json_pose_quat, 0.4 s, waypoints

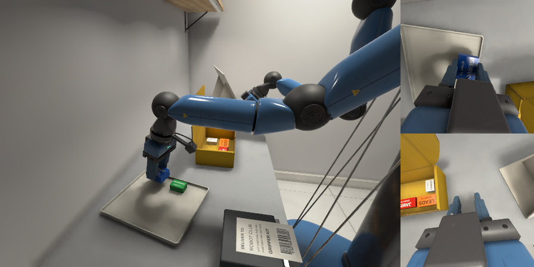R 492 -278 98, 67 0 -74, 0 -100 0, 34. L 723 161 56, 25 -8 -97, -29 -96 0, 44. Base. Camera 502 624 423, 16 -89 -44, -98 -18 0
{"right": {"position": [0.492, -0.278, 0.098], "rotation": [0.001, 0.934, 0.000, 0.358], "gripper": 0.034}, "left": {"position": [0.723, 0.161, 0.056], "rotation": [0.021, 0.981, -0.146, 0.130], "gripper": 0.044}, "base": [0.000, 0.000, 0.000]}

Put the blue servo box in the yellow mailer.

{"right": {"position": [0.491, -0.278, 0.098]}, "left": {"position": [0.723, 0.161, 0.092], "gripper": 0.034}}
